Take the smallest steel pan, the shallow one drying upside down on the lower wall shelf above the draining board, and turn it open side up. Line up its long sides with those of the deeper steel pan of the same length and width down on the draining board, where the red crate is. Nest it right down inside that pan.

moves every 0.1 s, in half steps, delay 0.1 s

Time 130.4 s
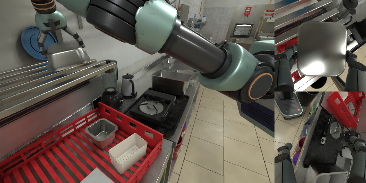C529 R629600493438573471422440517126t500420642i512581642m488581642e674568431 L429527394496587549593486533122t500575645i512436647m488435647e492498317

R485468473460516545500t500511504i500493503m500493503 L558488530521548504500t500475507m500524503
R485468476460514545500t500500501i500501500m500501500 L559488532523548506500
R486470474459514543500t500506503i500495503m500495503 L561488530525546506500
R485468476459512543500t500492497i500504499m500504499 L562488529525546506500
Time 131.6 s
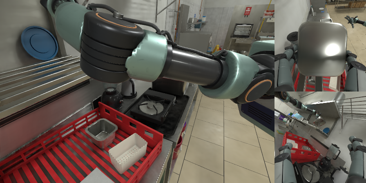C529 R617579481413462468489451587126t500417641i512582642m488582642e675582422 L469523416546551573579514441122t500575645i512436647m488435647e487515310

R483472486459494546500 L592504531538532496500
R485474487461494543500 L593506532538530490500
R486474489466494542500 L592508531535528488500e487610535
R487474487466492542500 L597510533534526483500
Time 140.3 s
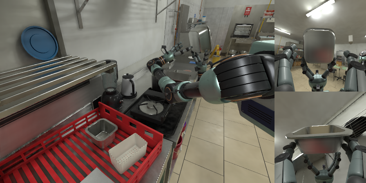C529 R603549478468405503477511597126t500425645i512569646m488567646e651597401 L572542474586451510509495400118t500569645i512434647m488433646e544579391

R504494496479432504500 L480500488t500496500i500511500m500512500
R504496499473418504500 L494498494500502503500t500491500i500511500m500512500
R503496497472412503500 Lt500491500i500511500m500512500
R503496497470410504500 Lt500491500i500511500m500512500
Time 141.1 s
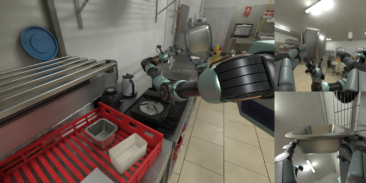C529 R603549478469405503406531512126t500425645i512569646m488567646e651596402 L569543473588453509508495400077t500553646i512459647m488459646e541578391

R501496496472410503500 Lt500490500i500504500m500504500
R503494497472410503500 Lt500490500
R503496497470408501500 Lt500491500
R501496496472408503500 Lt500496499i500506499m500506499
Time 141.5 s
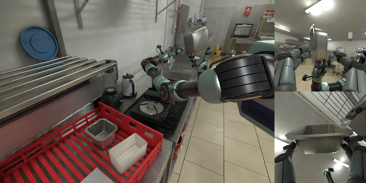C529 R603549478469405502419525446126t500425645i512570646m488567646e651596402 L569543473588453509508495400061t500542646i512463647m488464646e541578391

R501496496470408504500 Lt500498500i500501500m500501500
R501494496470410504500 Lt500494499i500504499m500504499
R501496496473416501500 Lt500498500i500498500m500498500
R501496496476422501500
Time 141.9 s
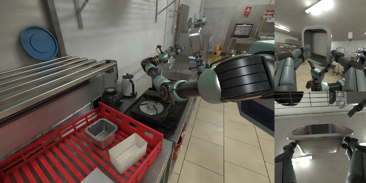C529 R603549478469405502470507405126t500425645i512570646m488567646e651596402 L569543473588453509508495400052t500536645i512467646m488467646e541578391

R503496497480440503500 Lm500497501
R503494497487458501500
R501496496493476501500
hold
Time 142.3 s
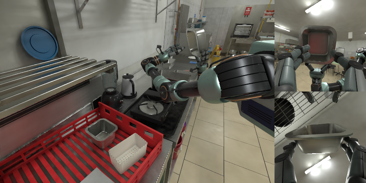C529 R603549478469405502510495401126t500425645i512570646m488567646e651596403 L569543473588453509508495400054t500536645i512465646m488464647e541578391

Rt500526507i500475504m500478503
R501494496500500500500
hold
hold
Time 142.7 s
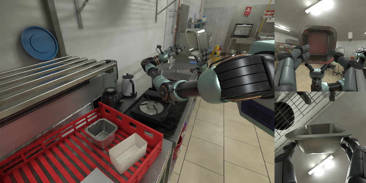C529 R603549478469405502511494401126t500425645i512569646m488567646e651596402 L569543473588453509508495400054t500536645i512465646m488464647e541578391

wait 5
L511494497
L521490499501500499500
L537486500
L549482505500500497500
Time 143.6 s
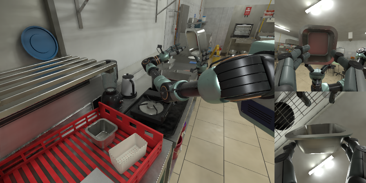C529 R603549478469405502511494401126t500425645i512569646m488567646e651596402 L572542474588453509508496400054t500536645i512465646m488464647e544578392

L562478506501500496500
L566476508
L565476506500498497500
L559478506
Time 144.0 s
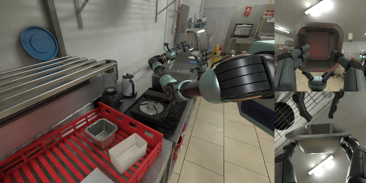C529 R604549478469405502511494401126t500425645i512569646m488567646e651596402 L586537477586450509508496400054t500536645i512465646m488464647e552579393

L551482503
L542482500501500499500
L533486499
L524488499t500505500i500495500m500496500
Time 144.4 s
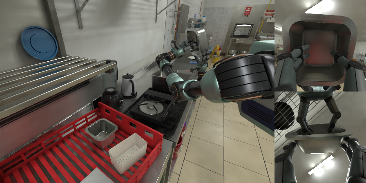C529 R604549478469405502511494401126t500425645i512569646m488567646e651596402 L594535478586449509508496400054t500536645i512465646m488464647e557578394

L514492497t500513500i500487500m500488500
L507494496t500521500i500479500m500480500
Lt500523500i500475500m500475500
L500498494t500517500i500484500m500483499
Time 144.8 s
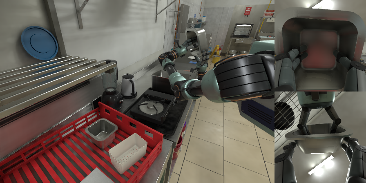C529 R604549478469405502511494401126t500425645i512569646m488567646e651596402 L597533478586449509508496400079t500549646i512452648m488453648e559578395

Lt500519499i500480499m500479498
Lt500522496i500478496m500478496
Lt500525495i500476495m500475495
Lt500530492i500475493m500474493
Lt500532491i500473492m500473492
Lt500535489i500472491m500471490
L499498496t500537488i500470490m500469489
Lt500538487i500468489m500467488
Lt500540486i500466488m500465487
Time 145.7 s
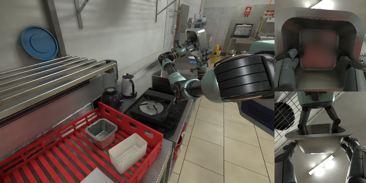C529 R603549478469405502512494401126t500425645i512569646m488567646e651596402 L597534478586449508508496400086t500550649i512446650m488447650e558578395

Lt500542484i500465486m500463485
Lt500544483i500463485m500461484
Li500462484m500460483
Rt500525507 Li500460483m500458482
Li500458481m500456480
Li500457480m500454479
Li500455478m500453477
Li500454478m500453477
Lm500453477
Li500454478m500452477
Li500453478
Rt500519506i500482504m500484503
Rt500506502i500494501m500495501 Li500453477m500452476
Rt500499500i500501500m500501500 Li500453477m500452476
Rt500498500i500502500m500502500 Lm500451476
Rt500498499i500504500m500504500
Rt500498499i500504500m500505500
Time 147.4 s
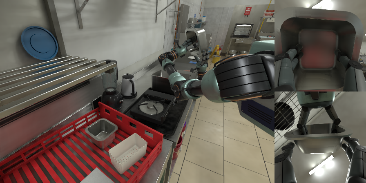C529 R603549478469405502511494401126t500419643i512571646m488569646e651596402 L597534478586449509508496400087t500548649i512443649m488443649e558578395

Rt500492495i500511496m500513496 Li500454476
Ri500508497
Rt500495496m500508497
Rt500502501
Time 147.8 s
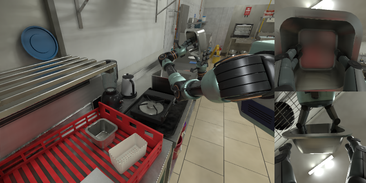C529 R603548478469405502511494401126t500413639i512580643m488580643e651596402 L597534478586449509508496400088t500547649i512442649m488442649e558578395

R501498496t500505503 Li500455477
Rt500505503
hold
R503502494 Lm500454476
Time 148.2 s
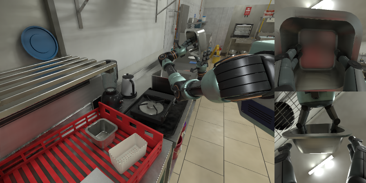C529 R604548478469405502511494401126t500417641i512581643m488582643e651596402 L597534478586449509508496400088t500547649i512442649m488442649e558578395

R506510494
R510524496
R514536494 L499496496
R523546492 L489500494
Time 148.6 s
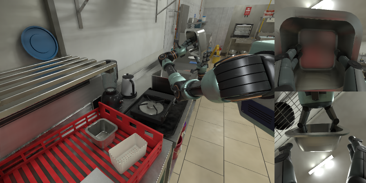C529 R605554478469405502511494401126t500417641i512581643m488582643e652596402 L596534478586449509508496400088t500547649i512442649m488442649e558578395

R530552488 L477506491m500455476
R538550482 L458518488496500501500i500456477
R547544476 L439528484491500503500
R550534471 L422542481486498506500
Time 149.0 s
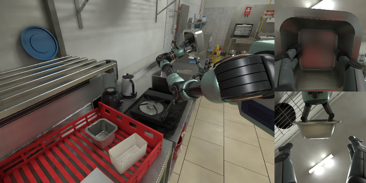C529 R612563476469405502511494401126t500417641i512581643m488582643e657599400 L590537477586450510508494401087t500547649i512442649m488443649e553580393

R548526469 L414552478480496508500
R541518474 L404562476474494511500
R531512481 L403568475470494512500m500454476
R519504487 L401570474466492511500i500455477m500453476
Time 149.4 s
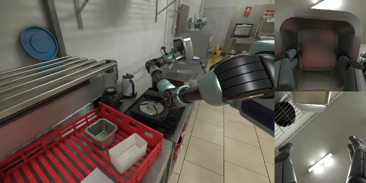C529 R622569471469405502511494401126t500417641i512581643m488582643e663604395 L568551473589460522513476404087t500547649i512442649m488443649e540586384

R510502493 L400572472465490512500
L401570471465488512500
L403568469462488512500
L404568468462486512500m500453476
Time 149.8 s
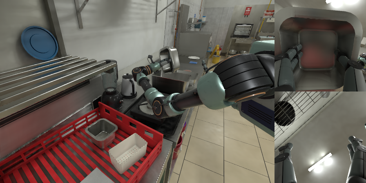C529 R623570470469405502511494401126t500417641i512581643m488582643e663605395 L550566469590474536522456413087t500547649i512442649m488443649e527590372

L403568467460484514500
L403568464460482514500
L406566464459482512500i500455477
L407566462457482514500
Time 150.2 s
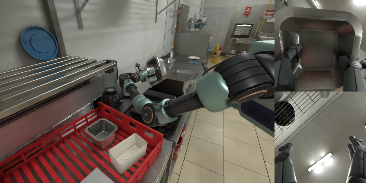C529 R622570470469405502511494401126t500417641i512581643m488582643e663604395 L529581462586495551537436433087t500547649i512442649m488442649e515590360

L407564462459480515500
L410560462460478517500
L411558461460478517500
L414556461459478518500
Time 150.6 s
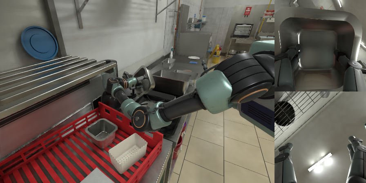C529 R622570470469405502511494401126t500417641i512581643m488582643e663604395 L508596455576522561552424462088t500546649i512441649m488441649e506587351

L418552462459478518500m500455476
L417550461460476519500
L421548460463476519500
L424548460463476522500
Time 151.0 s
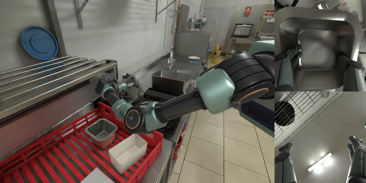C529 R622570470469405502511494401126t500417641i512581643m488582643e663604395 L489609447562549562566425494088t500546649i512441649m488441649e501583346

L427546460463474522500
L428544461463474522500
L430544460463474522500
L433544460466474522500i500456477m500456477
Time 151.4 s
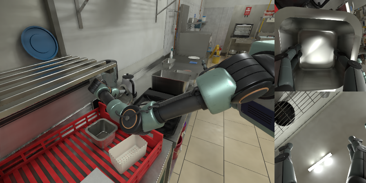C529 R622570470469405502511494401126t500417641i512581643m488582643e663604395 L471621438539575553575441529088t500546649i512441649m488441649e499580344

L433546457466472522500
L440546458467474524500
L445546458467474524500
L454546461471476522500
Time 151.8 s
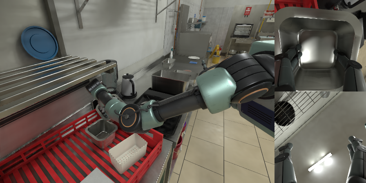C529 R622570470469405502511494401126t500417641i512581643m488582643e663604395 L456633429516591538574463556088t500546649i512441649m488441649e499580346

L459544464474478520500
L465542467476480518500
L469538471479482518500
L476534473483484517500m500457477
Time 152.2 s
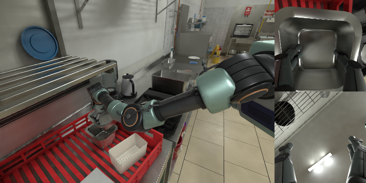C529 R622570470469405502511494401126t500417641i512581643m488582643e663604395 L448642423501597524569482570088t500546649i512441649m488441649e501582349

L482526476486488514500
L489516483490492510500i500457477
L496506490494494506500
L500500494
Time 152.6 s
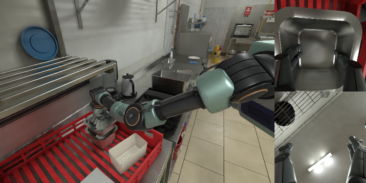C529 R622570470469405502511494401126t500417641i512581643m488582643e663604395 L444648419491598515564494577087t500546649i512442649m488442649e503583351

Lm500455477
hold
Li500455477
hold
Lm500454477
R506498497
R507498499 Li500454476
hold
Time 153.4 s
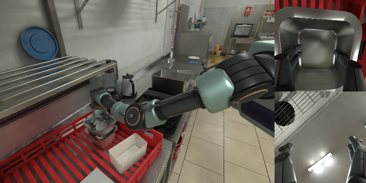C529 R623570470469405502511494401126t500417641i512581643m488582643e663604395 L443648418491599514563495577087t500546649i512442649m488441649e503583351

Lm500455476
hold
Li500454476
hold
Lm500454476
Li500454476
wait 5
L504494499
L504494501503502500500i500456476m500455476
L504494504504502501500
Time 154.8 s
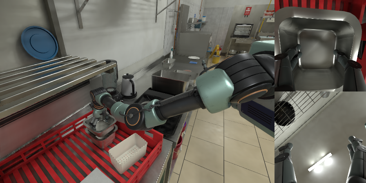C529 R623570470469405502511494401126t500417641i512581643m488582643e663604395 L443648419491598515563495577088t500546649i512440649m488441649e503583351

L503494506504502501500
L504498504
L504502501
L503504500
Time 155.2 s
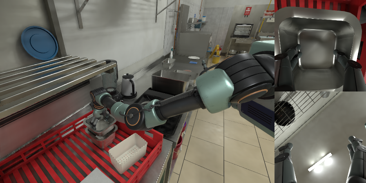C529 R623570470469405502511494401126t500417641i512581643m488582643e663604395 L443649420491598517564493576088t500546649i512440649m488441649e503583351

L504504499i500457477
L504506499
L504506496
L503504497
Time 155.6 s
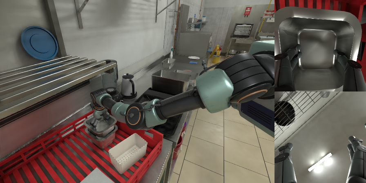C529 R623570470469405502511494401126t500417641i512581643m488582643e663604395 L443651420491598517564493576088t500546649i512440649m488441649e504583352

L504506496
L504506499
L504506499i500458477
L503504497
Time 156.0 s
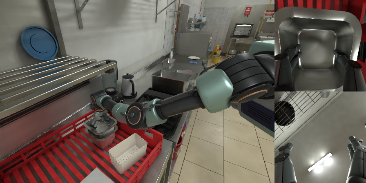C529 R623570470469405502511494401126t500417641i512581643m488582643e663604395 L443653420491598517564493576088t500546649i512440649m488441649e504583353

L504502496m500456476
L503500497m500456477
L503502497
L503502497i500456477
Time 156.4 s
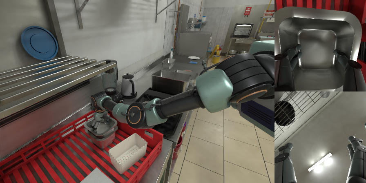C529 R623570470469405502511494401126t500417641i512581643m488582643e664604395 L443655420490598517564493576087t500546649i512442648m488441649e504583354

L504502496
L504504496i500455477
L503506497
L503508497
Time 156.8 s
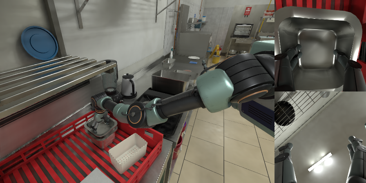C529 R623570470469405502511494401126t500417641i512581643m488582643e663604395 L443656420490598518565493576087t500546649i512441648m488441649e505583354

L503512497
L503514497
L500500500500500500500
L501500499499500499500i500455476
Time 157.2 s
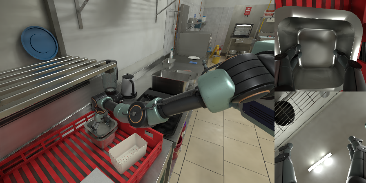C529 R623570470469405502511494401126t500417641i512581643m488582643e663604395 L443656420489598518565493576087t500546649i512441649m488441649e505583354

hold
L503500497
Lm500455476
hold
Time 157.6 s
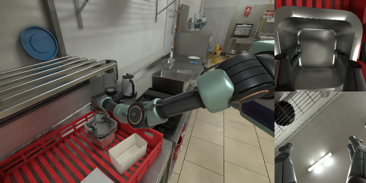C529 R623570470469405502511494401126t500417641i512581643m488582643e663604395 L443656421489598518565493576087t500545649i512441649m488442649e505583354

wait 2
Li500454476
L504500496t500523494i500480492m500480492
Lt500507496i500502497m500501497
Lt500505496i500505498m500505498
Lt500501497i500507498m500507498
Lt500506498i500509499m500509499
Lt500505499i500504499m500504499
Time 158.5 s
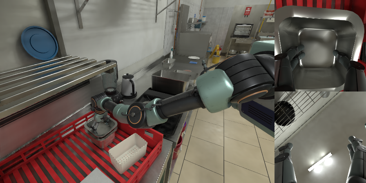C529 R623570470469405502511494401126t500417641i512581643m488582643e663604395 L443657420490598517565493576074t500545646i512453646m488454647e505583354

Lt500502500i500505500m500505500
Lt500499500
Lt500501500i500501500m500501500
Lt500491500i500509500m500508500
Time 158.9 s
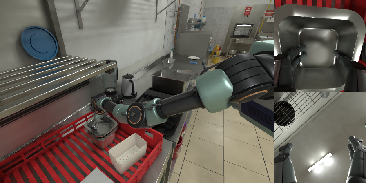C529 R623570470469405502511494401126t500417641i512581643m488582643e663604395 L443657420490598518565493576072t500545646i512456646m488456647e505583354

Lt500482498i500516499m500515499
Lt500482498
L503496497t500506500i500495500m500495500
Lt500513501
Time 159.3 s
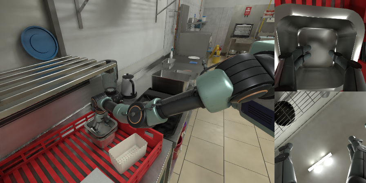C529 R623570470469405502511494401126t500417641i512581643m488582643e663604395 L444657420490598518565493576052t500535645i512465646m488465646e505583354

hold
hold
L503492497t500497500i500503500m500503500
L501486496t500488500i500512500m500512500
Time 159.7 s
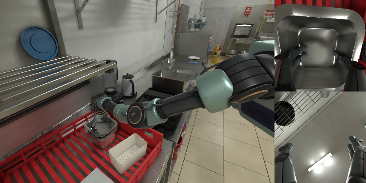C529 R623570470469405502511494401126t500417641i512581643m488582643e663604395 L443656420490598518565493576068t500543646i512458646m488458647e505583354

L500474494
L499464496t500493500i500507500m500507500
L500452497t500494498i500505499m500505499
L504444499501500499500t500497500i500503500m500503500
